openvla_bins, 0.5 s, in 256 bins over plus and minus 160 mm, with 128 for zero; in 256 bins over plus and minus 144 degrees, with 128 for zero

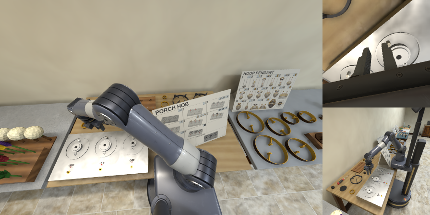R -383 130 682, 0 59 80, 95 25 -18, 24. Base. Camera 778, 0 -59 -81

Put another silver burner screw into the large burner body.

208 73 174 128 124 122 56 128 128 128
